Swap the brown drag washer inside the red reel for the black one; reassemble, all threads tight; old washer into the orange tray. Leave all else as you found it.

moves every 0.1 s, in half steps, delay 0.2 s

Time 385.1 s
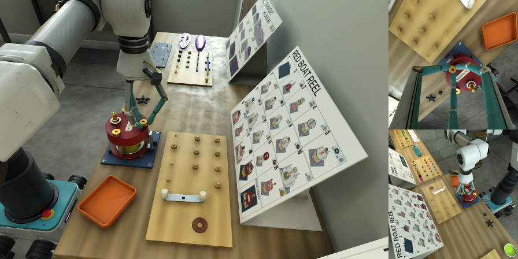C542 R471605368500600500400500492014t500485699i511507699m489507699e440545283

R498496499500654500500
R498496499500654500500
R498498499500654500500
R498498499500654500500e498490495
R498498499500654500500
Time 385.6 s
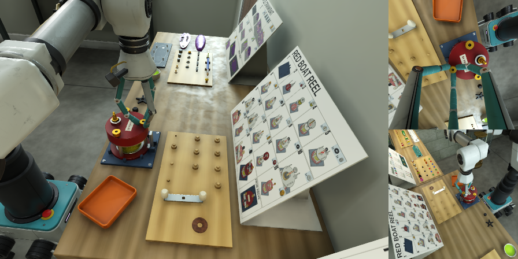C542 R471605369500600500459500591014t500486699i510507699m488507700e440544283

R497496501500654500500
R496496500500654500500
R496496500500654500500e498490499
R496496500500654500500
R496496500500654500500
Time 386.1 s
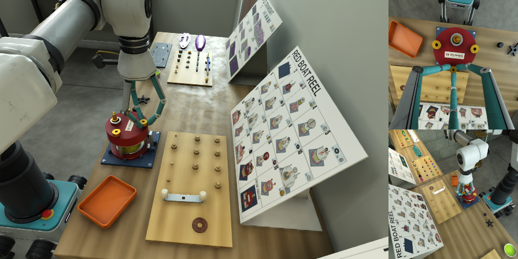C542 R471605368500600500563500578014t500486699i511508699m489508700e440542283

R496498500500654500500
R497498501500654500500e499490497
R497498501500654500500i491495497
R497498503500654500500
R497496503500654500500e498486499
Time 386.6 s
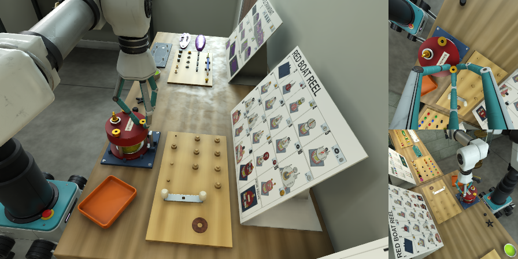C542 R471605368500600500598500478014t500486699i512508700m490508699e440540282

R497496503500654500500
R497496501500626500500
R497496501500580500500
R497496501
Ri489495496
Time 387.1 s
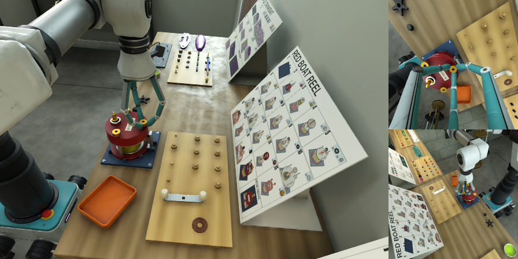C542 R471605368500600500537500407014t500486699i512508700m490508699e439537283

hold
hold
R497496503500494500500t500505499i492497497m506495498
R497496503500482500500t500502499i497499499m502499499
R497492503500442500500t500499500i501500500m499500500
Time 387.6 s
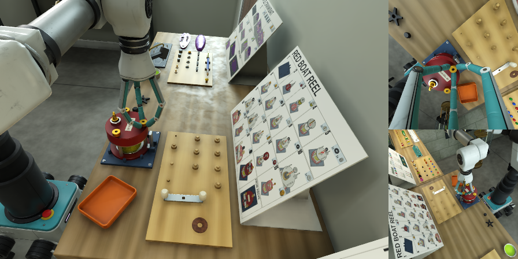C542 R471605368500600500533500405014t500486699i511508700m490508699e439537283

R497490501500398500500i501500500m499501500e499502497
R497486501500366500500t500498500i502500500m498501500
R497486501500352500500t500497500i502500500
R499490504500348500500i502500500m498501500
R499496502500348500500t500499500i502501500m497501500
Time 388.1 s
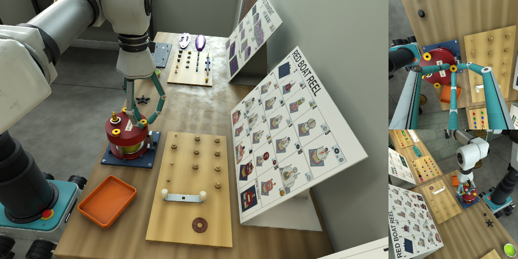C542 R471603368500600500579500439019t500483699i514509700m488509699e439538283

R499498502500348500500m497501500e501514498
R499498502500348500500t500499500
R497498501498348499500
R497498503498348499500m499500500e500508500
R497498503500348500500
